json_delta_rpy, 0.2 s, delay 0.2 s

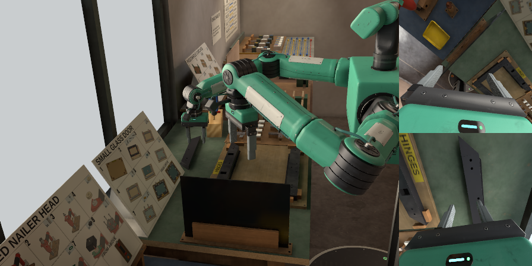R 754 -119 57, 0 0 -100, 100 8 0, 54. L 465 421 306, -1 0 -100, 56 -83 0, 110. Base. Camera 292 1462 821, 25 -88 -41, -97 -25 -6

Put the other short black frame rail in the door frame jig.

{"right": {"position": {"x": -2.0, "y": 0.0, "z": 2.0}}, "left": {"position": {"x": -2.9, "y": 0.0, "z": 1.2}}, "base": {"forward": 4.2, "left": 0.0, "turn_left": 0.0}}
